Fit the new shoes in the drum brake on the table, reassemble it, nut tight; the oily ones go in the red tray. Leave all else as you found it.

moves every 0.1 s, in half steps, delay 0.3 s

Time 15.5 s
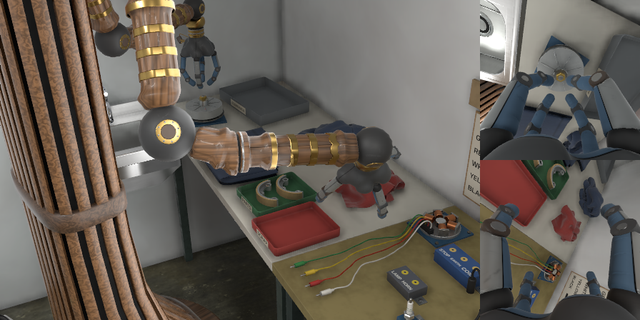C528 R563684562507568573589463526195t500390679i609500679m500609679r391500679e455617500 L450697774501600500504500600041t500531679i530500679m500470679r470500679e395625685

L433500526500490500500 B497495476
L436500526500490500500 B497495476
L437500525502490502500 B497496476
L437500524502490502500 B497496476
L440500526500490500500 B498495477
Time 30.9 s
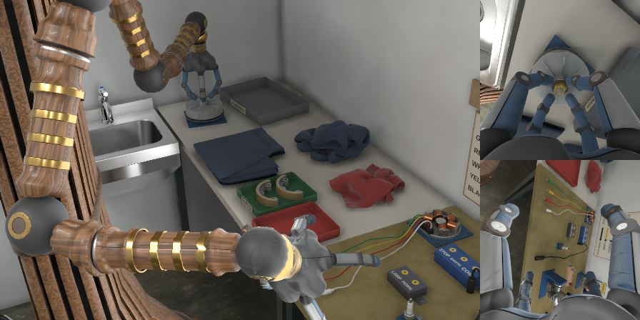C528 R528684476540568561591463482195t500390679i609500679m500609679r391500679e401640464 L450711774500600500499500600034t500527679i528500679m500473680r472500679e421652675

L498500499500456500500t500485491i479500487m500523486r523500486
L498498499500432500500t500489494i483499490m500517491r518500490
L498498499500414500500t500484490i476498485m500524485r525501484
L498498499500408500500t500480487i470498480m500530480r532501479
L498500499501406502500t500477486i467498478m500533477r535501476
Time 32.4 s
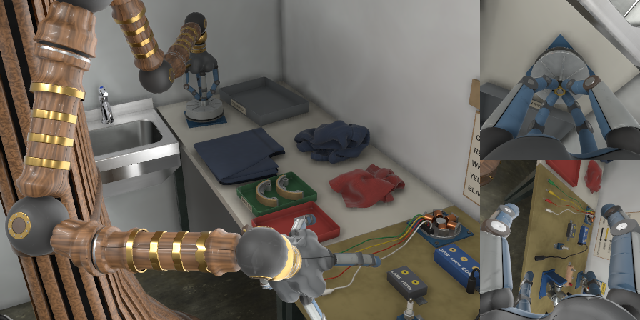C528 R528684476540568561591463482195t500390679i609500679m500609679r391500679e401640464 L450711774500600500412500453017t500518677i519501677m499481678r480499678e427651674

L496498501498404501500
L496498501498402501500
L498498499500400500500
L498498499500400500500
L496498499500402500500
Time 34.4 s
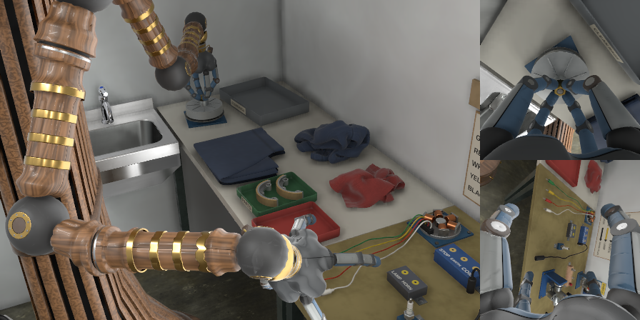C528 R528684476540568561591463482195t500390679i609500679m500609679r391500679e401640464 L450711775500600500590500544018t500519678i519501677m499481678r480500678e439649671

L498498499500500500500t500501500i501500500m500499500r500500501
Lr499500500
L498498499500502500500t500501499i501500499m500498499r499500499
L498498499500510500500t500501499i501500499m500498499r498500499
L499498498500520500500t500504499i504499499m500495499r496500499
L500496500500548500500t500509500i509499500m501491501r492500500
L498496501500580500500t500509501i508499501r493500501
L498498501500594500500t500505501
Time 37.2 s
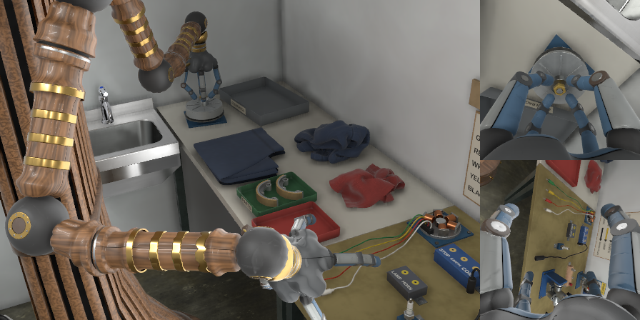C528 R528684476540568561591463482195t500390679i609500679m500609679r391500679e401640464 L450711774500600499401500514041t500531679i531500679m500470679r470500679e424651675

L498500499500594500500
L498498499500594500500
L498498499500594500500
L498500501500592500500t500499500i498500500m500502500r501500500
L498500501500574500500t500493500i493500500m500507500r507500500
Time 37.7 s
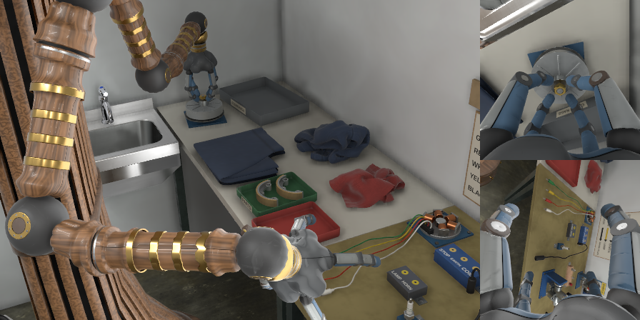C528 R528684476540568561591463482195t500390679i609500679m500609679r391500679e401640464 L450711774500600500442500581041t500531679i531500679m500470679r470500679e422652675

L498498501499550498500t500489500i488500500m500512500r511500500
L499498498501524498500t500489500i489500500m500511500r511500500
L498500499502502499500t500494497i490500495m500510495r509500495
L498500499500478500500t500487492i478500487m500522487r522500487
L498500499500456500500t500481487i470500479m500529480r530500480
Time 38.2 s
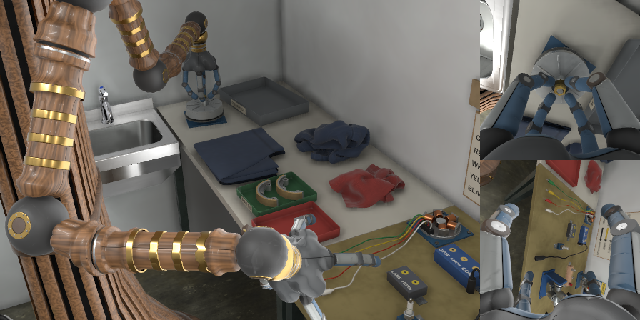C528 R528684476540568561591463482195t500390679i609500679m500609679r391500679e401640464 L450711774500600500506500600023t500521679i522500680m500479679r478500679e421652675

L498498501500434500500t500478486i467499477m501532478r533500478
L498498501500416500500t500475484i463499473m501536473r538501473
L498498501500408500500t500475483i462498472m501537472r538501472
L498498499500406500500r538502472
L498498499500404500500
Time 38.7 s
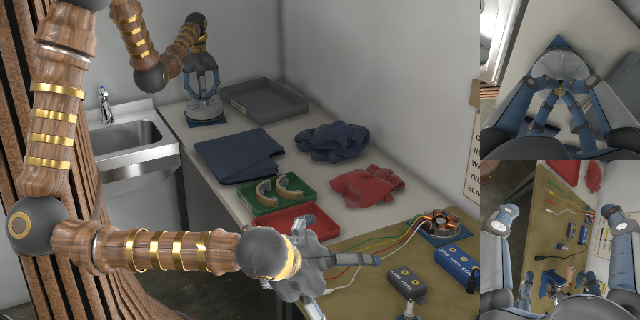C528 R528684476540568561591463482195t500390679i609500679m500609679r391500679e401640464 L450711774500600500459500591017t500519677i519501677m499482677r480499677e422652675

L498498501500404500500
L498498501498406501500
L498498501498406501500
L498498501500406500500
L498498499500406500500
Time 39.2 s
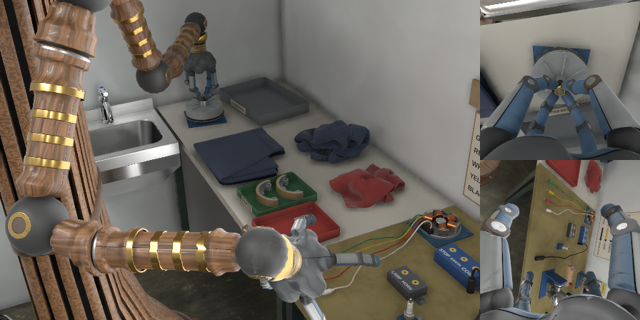C528 R528684476540568561591463482195t500390679i609500679m500609679r391500679e401640464 L450711774500600500405500532017t500518676i519501677m499481677r481499677e424652674

L498498499500406500500
L498498501500406500500i463497473m503538472r538503472
L498498501500406500500
L498498499500404500500
L498498499498404501500
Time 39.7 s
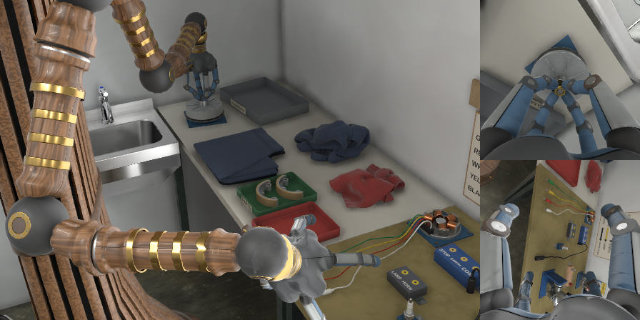C528 R528684476540568561591463482195t500390679i609500679m500609679r391500679e401640464 L450711774500600500416500446017t500518676i519501677m499481677r481499677e427651673

L496498501498402501500
L496498499500402500500
L498498499500402500500i463497472r538504472
L498498499500400500500
L498498499500400500500
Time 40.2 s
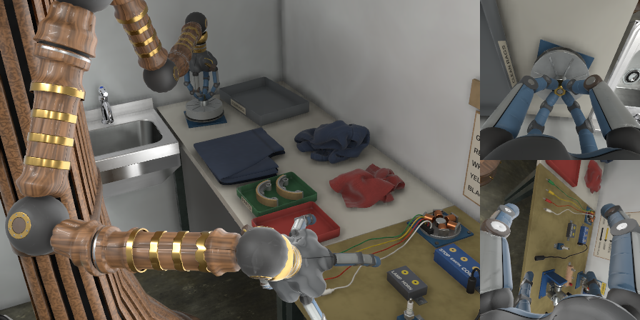C528 R528684476540568561591463482195t500390679i609500679m500609679r391500679e401640464 L450711774500600500493500400017t500519677i519501677m499482677r481499677e430651673

L498498499500402500500
L498498499500402500500
L498498499500402500500
L498498499500402500500
L498498499500402500500
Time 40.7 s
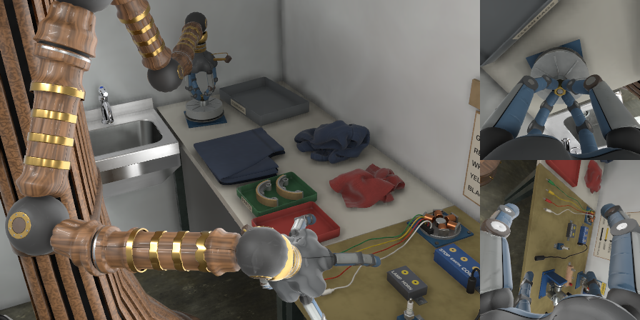C528 R528684476540568561591463482195t500390679i609500679m500609679r391500679e401640464 L450711774500600500583500444017t500519677i519501677m499482677r481499677e434650672

L498498499500400500500i463496472m503537472r538505472
L498498499500404500500e512498499
L498498499500436500500
L498498499500474500500
hold
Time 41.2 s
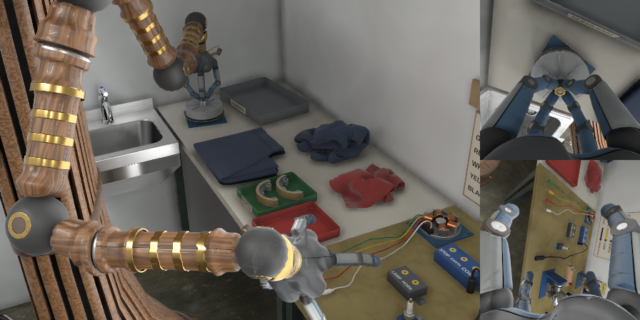C528 R529684476540568561591463482195t500390679i609500679m500609679r391500679e401640464 L450711774500600500594500534017t500519677i519501677m499482677r481500677e438649672

hold
Lt500478486i468497477m503532477r533503477
Lt500491495i485498492m501515492r515502492
L498496499t500501500i500500501m500500501r500500501
L498496499500502500500t500501500i501500500m500499500r499500500
L498498499500510500500t500501499i501500499m500498499r499500499
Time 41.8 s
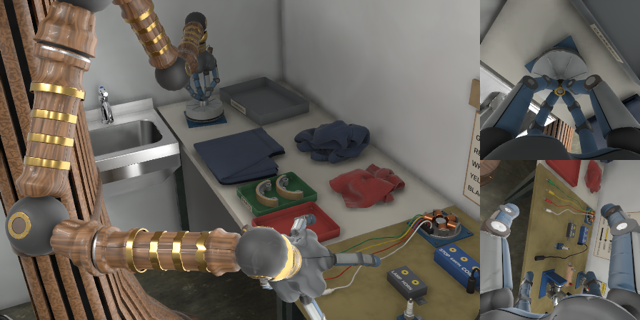C528 R528684476540568561591463482195t500390679i609500679m500609679r391500679e401640464 L450711774500600500590500544018t500520677i520501678m499481677r480500678e439649672

L498498501500524500500t500501499i501500499m500498499r499500499
L498496501500556500500t500504499i504499499m500495499r496500499
L499496498500584500500t500508501i508499501m501491501r492500501
L498498499499596498500t500510501i508499501
L498500501499598498500t500505501
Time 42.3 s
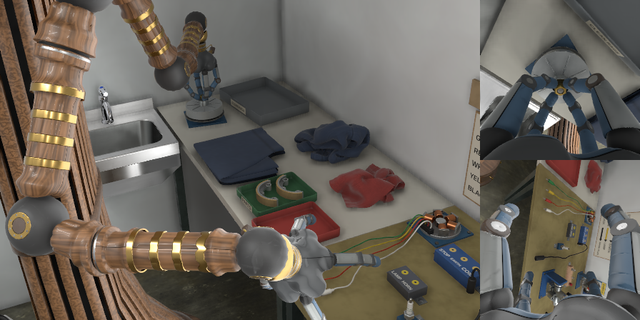C528 R528684476540568561591463482195t500390679i609500679m500609679r391500679e401640464 L450710774500600500597500523026t500523677i522501677m498478677r477500677e437650672

L498500501500598500500t500501501m501497501
L498500499500600500500
L498500499499600498500i501500500r499500500
L498498501499598498500
L498498501500598500500
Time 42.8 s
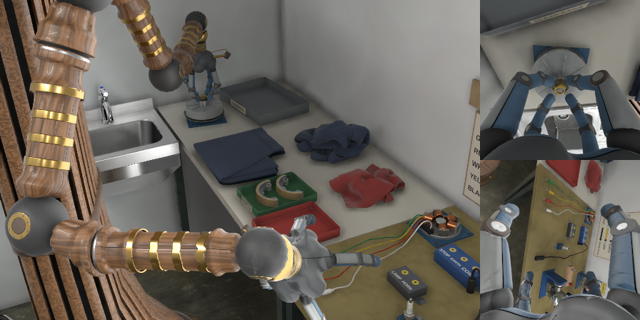C528 R528684476540568561591463482195t500390679i609500679m500609679r391500679e401640464 L450711774500600500569500428041t500531679i530500678m500470679r470500679e433651673

L500500500500598500500
L498500499500598500500
L498500499499598498500
L498500501499598498500
L498498501500596500500
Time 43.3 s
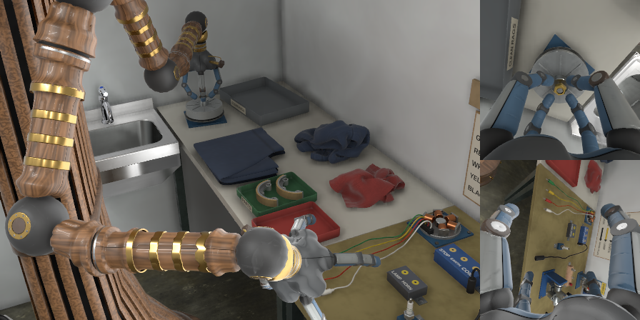C528 R528684476540568561591463482195t500390679i609500679m500609679r391500679e401640464 L450710774500600500491500400041t500531679i531500678m500470679r469500679e429651673

L498498501500596500500
L500500500500594500500
L498500499500594500500
L498498499502594499500
L498498501501594498500
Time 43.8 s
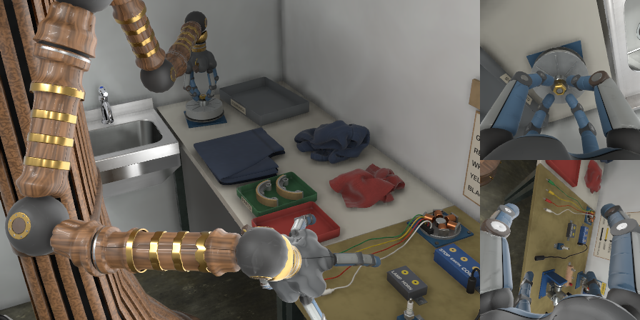C528 R528684476540568561591463482195t500390679i609500679m500609679r391500679e401640464 L450711774500600500415499447041t500531679i531500678m500470679r469500679e426651674

L498500501500594500500
L499500498500594500500
L499498498500594500500
L498498499500594500500
L498500501500594500500
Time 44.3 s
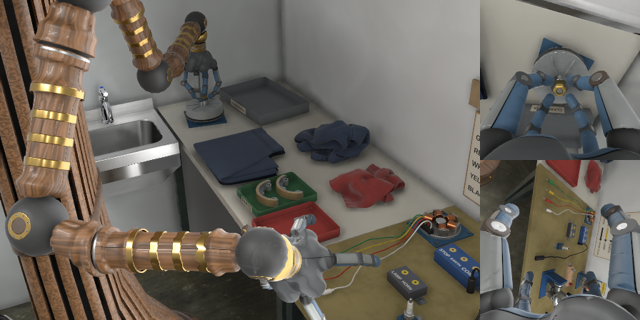C528 R528684476540568561591463482195t500390679i609500679m500609679r391500679e401640464 L450711774500600500406500534041t500531679i531500678m500470679r469500679e424652675

L498500501500594500500
L498500501500594500500
L498498499499590498500t500498500i498500500m500502500r502500500
L498498499499570498500t500492500i493500500m500508500r508500500
L498498499502544499500t500488500i489500500m500512500r511500500
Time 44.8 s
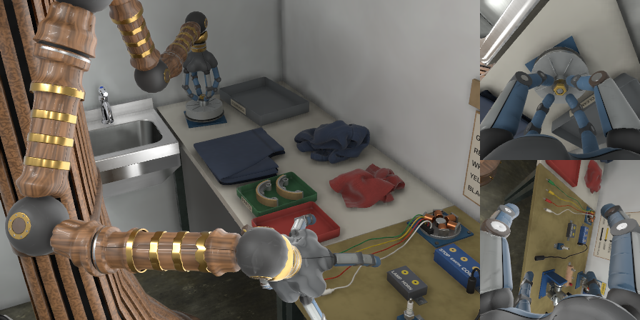C528 R528684476540568561591463482195t500390679i609500679m500609679r391500679e401640464 L450711774499600500469500595041t500531679i531500678m500470679r469500679e422652675

L498500501502520499500i489500500r511500500
L498500501500498500500t500493497i489500495m500511495r511500495
L498500499500474500500t500486491i479500487m500522486r522500486
L498500499500452500500t500483489i476499484m500526483r526500483
L498498501500430500500t500482489i475499484m500526483r527501483
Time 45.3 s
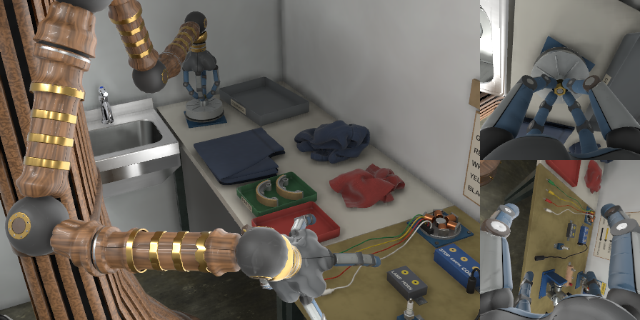C528 R528684476540568561591463482195t500390679i609500679m500609679r391500679e401640464 L450711774500600500505500600021t500520679i521500679m500479679r479500679e421652676

L498498501500412500500t500476484i466498476m500535475r536501475
L498498499500406500500t500475483i465498474m500536473r537502473
L498498499500406500500
L498498501500406500500
L498498501500406500500t500475483i465498474m501537472r537503472
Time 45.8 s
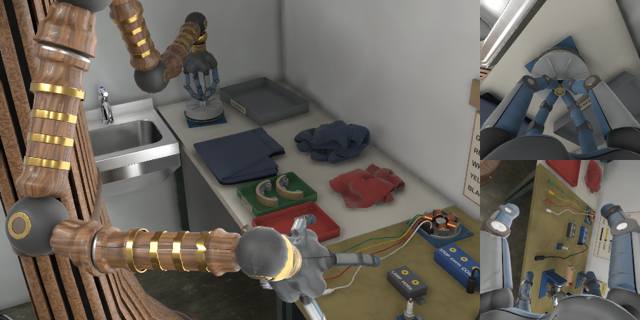C528 R528684476540568561591463482195t500390679i609500679m500609679r391500679e401640464 L450711774500600500433500574017t500518677i519501677m500481677r480499677e422652675

L498498501500406500500
L498498501500404500500r538503472
L498498501498404501500
L498498501498406501500
L498498501500406500500
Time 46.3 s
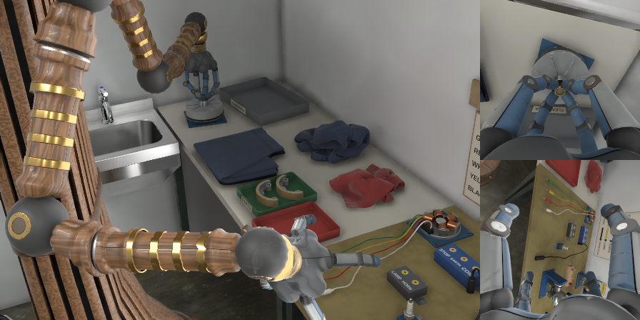C528 R528684476540568561591463482195t500390679i609500679m500609679r391500679e401640464 L450711774500600500400500493017t500518677i519501677m500481677r481499677e425652674

L498498499500406500500
L498498499500406500500i464497474r537504472
L498498501500406500500
L496498499500404500500
L496498499500402500500
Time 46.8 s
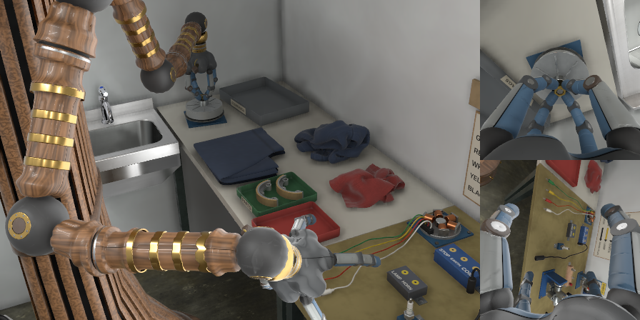C528 R528684476540568561591463482195t500390679i609500679m500609679r391500679e401640464 L450711774500600500437500422017t500518677i519501677m500481677r481499677e427651674

L498498499500400500500
L498498499500400500500
L496498499500402500500i465496474r538505472
L496498499500402500500
L496498499500402500500
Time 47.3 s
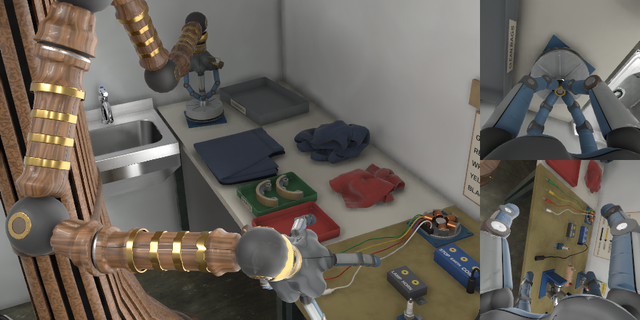C528 R528684476540568561591463482195t500390679i609500679m500609679r391500679e401640464 L450711774500600500526500403017t500518677i519501677m500481677r481499677e431651673

L498498499500402500500
L498498499500400500500
L498498499500400500500
L498498499500402500500
L498498499500402500500e510498497
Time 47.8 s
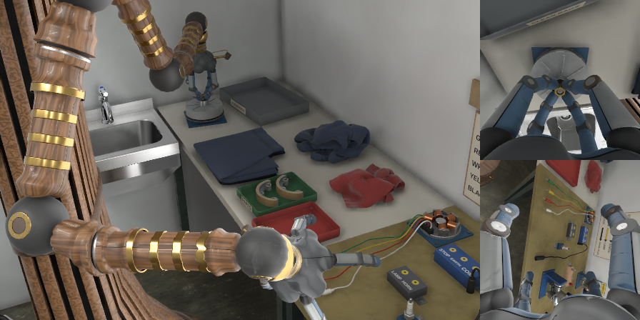C528 R528684476540568561591463482195t500390679i609500679m500609679r391500679e401640464 L450711774500600500593500464017t500519677i519501677m500481677r481499677e435650672

L498498499500408500500
L498498499500444500500
L498498499500482500500i465495474r538506471
hold
hold
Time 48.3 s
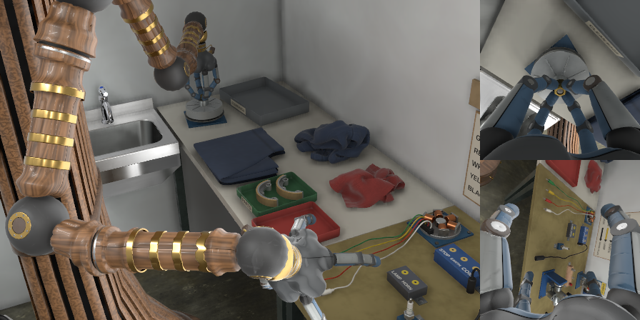C528 R528684476540568561591463482195t500390679i609500679m500609679r391500679e401640464 L450711774500600500590500543017t500519677i519501677m499482677r480500677e438649672

L498498499500500500500t500486492i481498489m501520488r521503488
Lt500499500i500501500m501500500r501500500
L498496499t500501500i501500500m500499500r499500500
L498496499500504500500t500501500i501500500m500499500r499500500
L498498499500512500500t500501499i501500499m500499499r499500499
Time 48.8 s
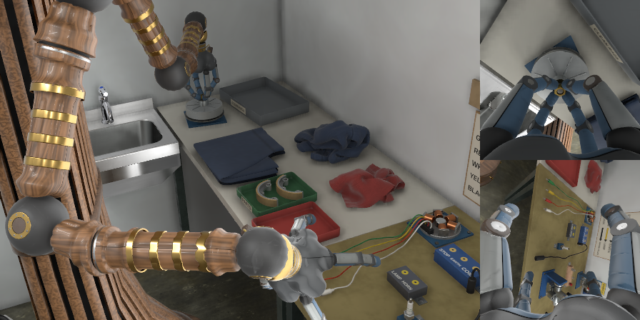C528 R528684476540568561591463482195t500390679i609500679m500609679r391500679e401640464 L450711774500600500589500545019t500520678i519501677m499481677r480500678e438649672

L498496499500524500500t500502499i502500499m500498499r498500499
L499496498500554500500t500508500i508499500m501491500r492500500
L500498500502584499500t500509500i508499501m501491501
L498498501502596499500i507499502r494500501
L498498499500598500500t500503501r497500501
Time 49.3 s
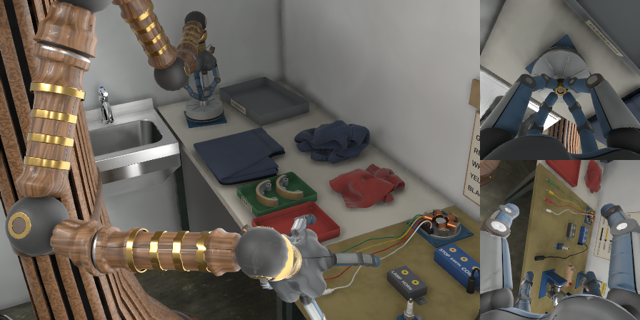C528 R528684476540568561591463482195t500390679i609500679m500609679r391500679e401640464 L450710774500600500599500515032t500526678i525501677m499475677r474500678e437650672

L498500499500600500500t500500501m500498501
L498500501500600500500
L500498500499598498500
L498500501499598498500
L498500501500598500500
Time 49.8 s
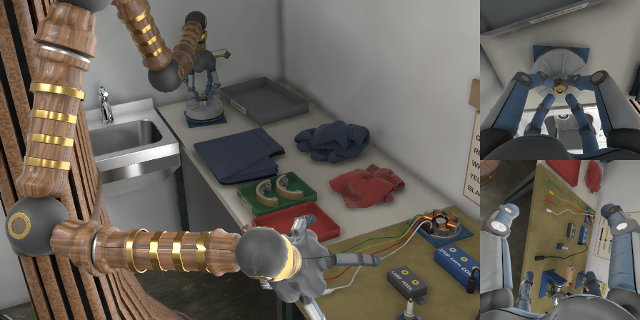C528 R528684476540568561591463482195t500390679i609500679m500609679r391500679e401640464 L450710774500600500576501435042t500531679i530500679m500470679r470500679e432651672

L498500499500598500500i501500500
L498498499500598500500
L498498499500598500500
L498498501500598500500
L498500501500598500500
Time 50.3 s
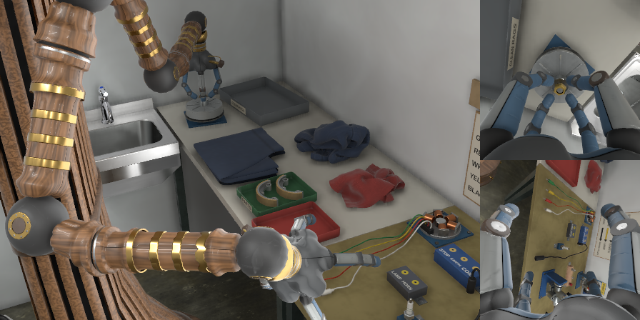C528 R528684476540568561591463482195t500390679i609500679m500609679r391500679e401640464 L450710774500600500482500402042t500531679i531500679m500469679r470500679e429651673

L498500501500596500500
L500500500500594500500
L500498500500594500500
L498498499500594500500
L498498499500594500500
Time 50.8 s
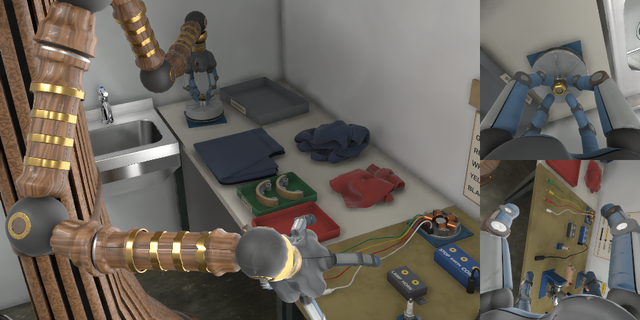C528 R528684476540568561591463482195t500390679i609500679m500609679r391500679e401640464 L450710774500600500415500447042t500531679i531500679m500469679r470500679e426651674

L498500501500594500500
L498500501499594498500
L498498499499594498500
L498498499502594499500
L498500501502594499500
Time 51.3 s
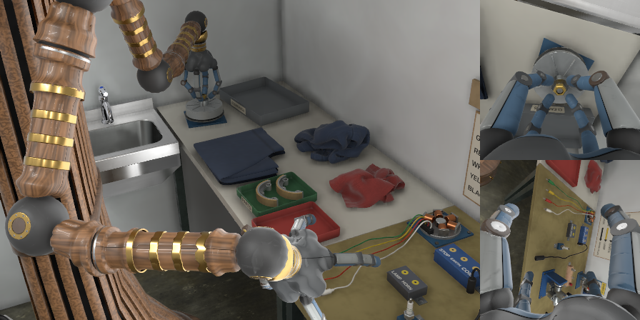C528 R528684476540568561591463482195t500390679i609500679m500609679r391500679e401640464 L450710774500600500406500535042t500531679i531500679m500469679r470500679e424652675

L498500501500594500500
L498498499500594500500
L499498498500590500500t500497500i498500500m500503500r502500500
L498500499500570500500t500492500i492500500m500508500r508500500
L498500501500544500500t500488500i489500500m500512500r512500500
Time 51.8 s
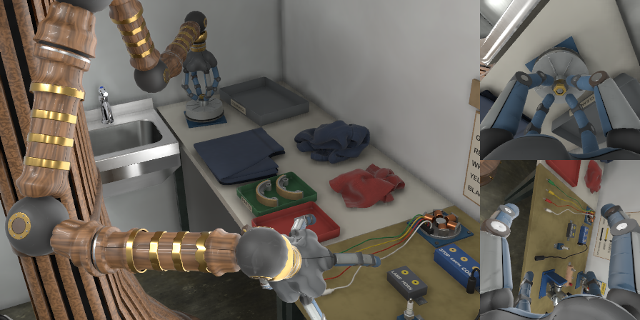C528 R528684476540568561591463482195t500390679i609500679m500609679r391500679e401640464 L450710774500600500478500597042t500531679i531500679m500469679r470500679e421652675

L498498501500518500500t500492500i491500500m500508500r508500500
L500498500499498498500t500492496i488500494m500512494r511500494
L498500499500476500500t500485491i478500487m500522486r523500486
L498500499500452500500t500486491i481500488m500520487r521500487
L498498499502428499500t500484490i478499486m500523486r524501485
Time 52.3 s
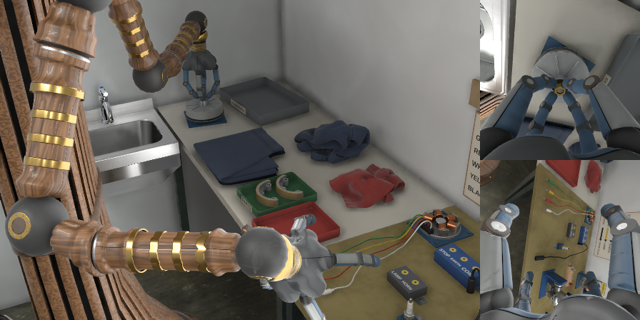C528 R528684476540568561591463482195t500390679i609500679m500609679r391500679e401640464 L450710774500600500504500600022t500520679i521500679m500479679r478500679e421652676

L498496499500412500500t500478485i469499478m500532478r533501477
L498496501500408500500t500475483i465499474m500536473r538501472
L498498501500406500500t500474483i465499474m500537473
L498496499500406500500t500475483r538502472
L498496499500406500500i465498474r537503472
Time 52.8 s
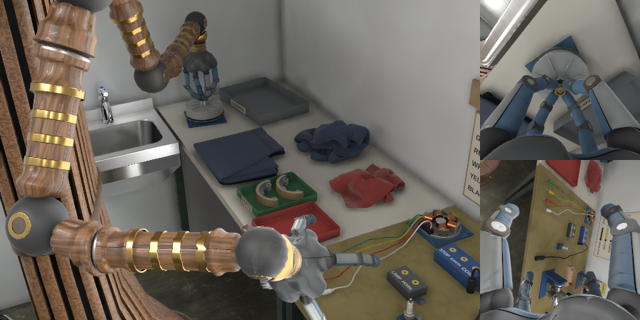C528 R528684476540568561591463482195t500390679i609500679m500609679r391500679e401640464 L450711774500600500433500575018t500518677i519501676m500481677r480499677e422652675

L498496501500404500500
L498496501500404500500
L498496501500406500500
L498496501500406500500
L498496501498406501500
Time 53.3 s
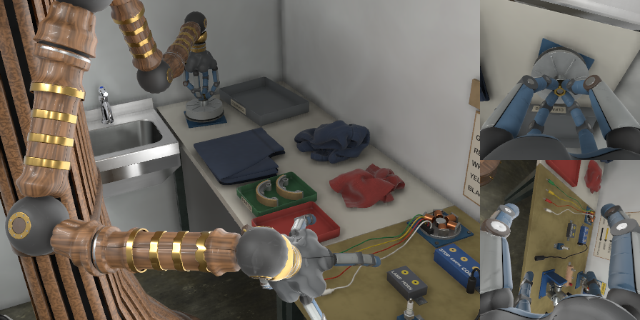C528 R528684476540568561591463482195t500390679i609500679m500609679r391500679e401640464 L450711774500600500400500502017t500518677i519501676m500481677r480499677e425652674

L498496501498406501500
L498496501500406500500i465497474r537504472
L498496501500406500500
L496496499500404500500
L496496499500402500500
